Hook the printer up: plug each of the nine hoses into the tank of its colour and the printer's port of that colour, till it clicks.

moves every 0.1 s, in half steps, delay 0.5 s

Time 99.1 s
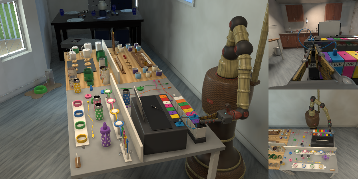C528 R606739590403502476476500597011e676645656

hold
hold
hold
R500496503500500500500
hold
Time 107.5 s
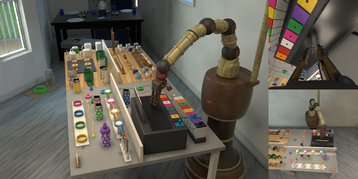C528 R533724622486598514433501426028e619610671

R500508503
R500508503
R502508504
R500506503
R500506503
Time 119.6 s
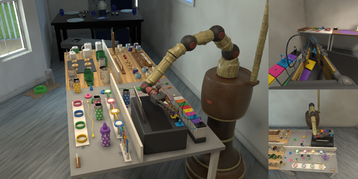C528 R559718595559520422420498440024e594638683

R500388554532498524500
R498400578536496529500
R497428606541490532500
R497452624543480536500
R496478631541468535500
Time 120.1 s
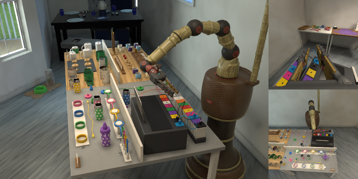C528 R558681601555539426420499440028e606611688

R494490627539458535500
R496500618535450537500
R499500610529444538500
R504502607525442538500
R506502608521442540500
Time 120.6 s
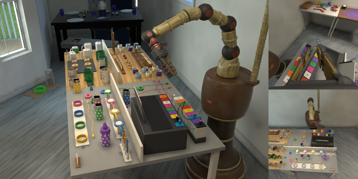C528 R557668629547575453431498428028e620591697

R506502608517440542500
R504502610513440544500
R503504611508440543500
R504506614503440540500
R503508621500438534500
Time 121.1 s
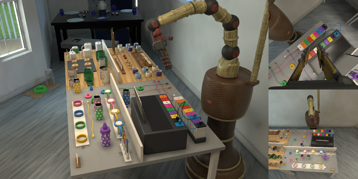C528 R556669654532594487467498406028e631583700

R500508629497434528500
R497508636498430516500
R495508640498428506500
R494512641500428500500
R494512641503428500500
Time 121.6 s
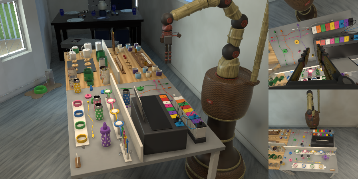C528 R557670683499600499518499402028e656575712

R496510641503428500500
R498506642503428500500
R496508641503428500500
R496510641503428500500
R495510640503432500500
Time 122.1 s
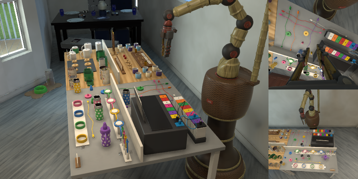C528 R554672721494600493576500435028e660575720

R495508640501436498500
R496508641500444500500
R496508641502454501500
R498508642502470501500
R498508639503482500500
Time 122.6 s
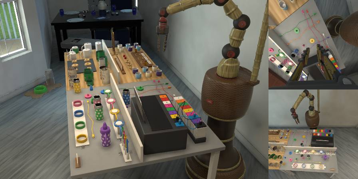C528 R553674754498600491599501486028e650577729

R496508641
R496510638503496500500
R498510629
R498508615
R499506593
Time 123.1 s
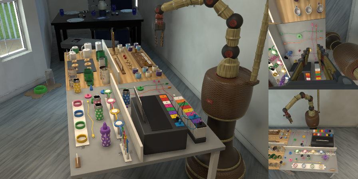C528 R551676794501600491598501521028e638583745

R500504572
R501502540
R502500514
hold
hold
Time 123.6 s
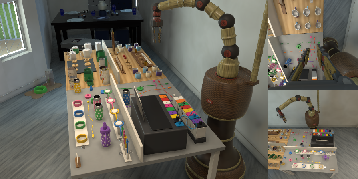C528 R549678821502600491598500522028e629592762

Re493530507
hold
hold
hold
B501503500
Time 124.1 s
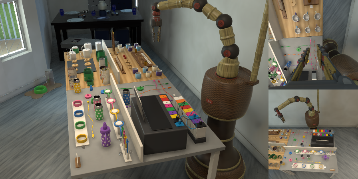C528 R549679826501600492598500522028e628594765

B503509500
B505516500
B507523500
B509529500
B510535500
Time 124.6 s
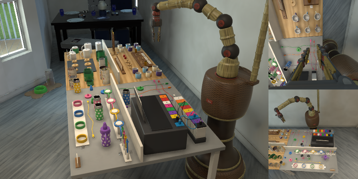C528 R549679826502600492598500522028e628595765

B512541501
B514547501
B516552500
B517556500
B519560501
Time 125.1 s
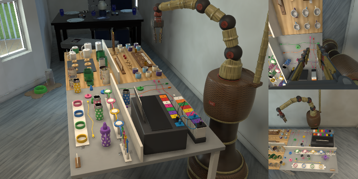C528 R553679814501600492598500522028e632594752

B520564501
B520568500
Re491524509 B521571500
B522572501
B522573501
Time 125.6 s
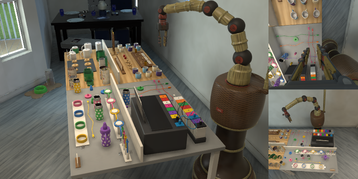C528 R562679784502600492598500522028e640595725

B522574500
B523575500
B523574501
B522572501
B521570500
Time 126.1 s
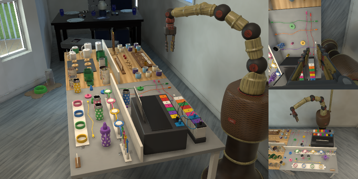C528 R572679751501600492598500522028e651595689

B520568500
B520566501
B519562501
B517558500
B516553500
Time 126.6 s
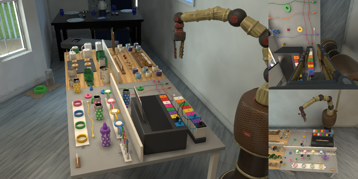C528 R584679713502600492597500522028e663595652

B514548500
B513542500
B511536500
B509531501
B507524501
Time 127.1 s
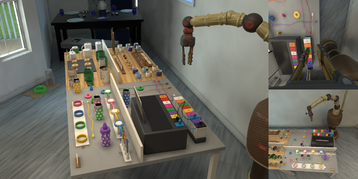C528 R594679682502600492597500522028e673596622

B505518500
B504511500
hold
B504502500
B509504499
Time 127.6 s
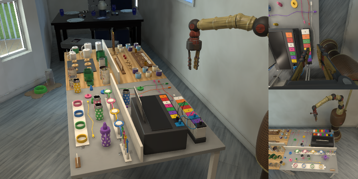C528 R600679664502600492597500523028e679596604

B517507499
B523511500
R501494491500500500500 B529514500
B535516500
B540518500
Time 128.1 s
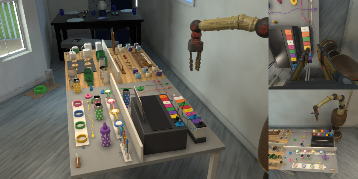C528 R600679662502600492597500522028e679596599

B543520500
B546522499
Re498516503 B548523499
B550523500
B549523500
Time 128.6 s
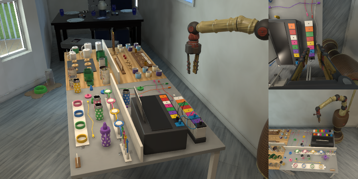C528 R591679646501600491597501522028e670595584

B548522500
R504498501 B546521499
B543520500
B539518500
B534516500
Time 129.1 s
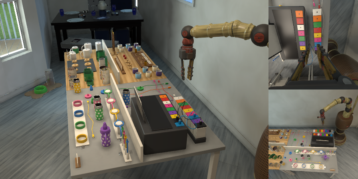C528 R578679622501600492597500522028e657596561

B529513499
B522511500
B516507500
B509504500
B504501500
